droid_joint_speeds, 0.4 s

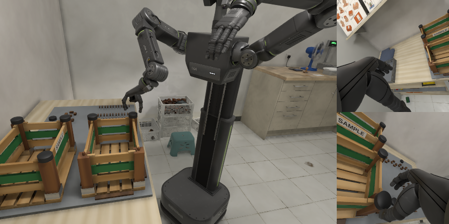R joints 114 1 -134 91 93 -80 142, 525 -69 214, -1 -3 -100, 48 -88 2, 55, tips 13 6 105, 20 73 105, 5 73 105, -8 34 56, -18 32 50. L joints -13 128 33 108 107 -62 39, 491 289 499, 0 0 -100, -100 0 0, 81, tips 13 10 103, 18 -89 104, 3 -90 105, -11 -90 102, -24 -88 86. Torso joints 836. Base. Camera 978 571 570, -66 -62 -42, -71 71 7

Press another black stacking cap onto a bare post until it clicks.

[-0.07, 0.02, -0.02, 0.01, -0.07, 0.08, 0.07, 0.32, 0.000, 0.000, 0.000, 0.000, 0.000, 0.000, 0.000, 0.000, 0.000, 0.000, 0.000, 0.000, 0.000, 0.000, 0.000, 0.00, 0.00, 0.00, 0.00, 0.00, 0.00, 0.00, 0.00, 0.000, 0.000, 0.000, 0.000, 0.000, 0.000, 0.000, 0.000, 0.000, 0.000, 0.000, 0.000, 0.000, 0.000, 0.000, 0.000, 0.000, 0.000, 0.000]
